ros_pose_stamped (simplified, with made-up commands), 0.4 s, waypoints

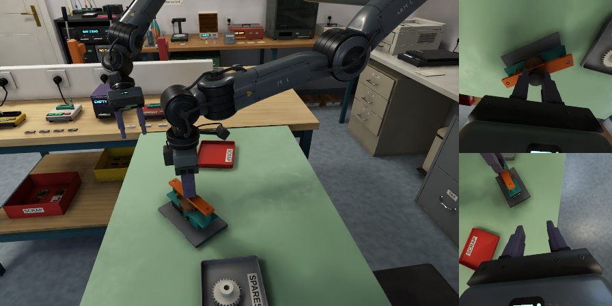R 621 -232 1018, 18 61 -77, 96 -28 0, 46. L 604 25 968, 0 0 -100, 49 87 0, 28. Base. Camera 854 489 1401, -53 -65 -54, -77 63 -1
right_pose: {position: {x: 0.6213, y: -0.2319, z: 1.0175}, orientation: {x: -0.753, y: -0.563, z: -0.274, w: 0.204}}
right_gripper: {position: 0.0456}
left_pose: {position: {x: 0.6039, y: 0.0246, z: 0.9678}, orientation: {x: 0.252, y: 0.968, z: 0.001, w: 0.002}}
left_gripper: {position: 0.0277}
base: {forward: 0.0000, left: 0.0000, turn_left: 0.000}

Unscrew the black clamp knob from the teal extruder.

right_pose: {position: {x: 0.6210, y: -0.2316, z: 1.0173}, orientation: {x: -0.756, y: -0.559, z: -0.273, w: 0.205}}
left_pose: {position: {x: 0.6029, y: 0.0253, z: 0.9670}, orientation: {x: -0.175, y: 0.985, z: -0.002, w: -0.001}}
left_gripper: {position: 0.0000}
base: {forward: 0.0000, left: -0.0001, turn_left: 0.001}
